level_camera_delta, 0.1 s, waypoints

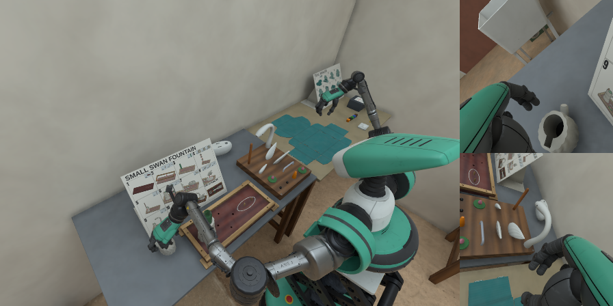R 532 616 1017, 1 100 0, -100 1 -5, 31, tips 15 23 125, 23 69 125, 6 70 125, -10 40 66, -21 39 60. L -217 845 411, 0 100 0, 77 0 63, 78, tips 15 0 124, 23 -93 126, 6 -93 125, -10 -40 66, -21 -39 59. Base. Camera 889, 3 67 74, 100 -4 0

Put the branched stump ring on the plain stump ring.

R500499501500500500501t500500500i500500500m500500500r500500500l500500499 L500505500500500500501t500501500i500500500m500500500r500500500l500500500 B500500500
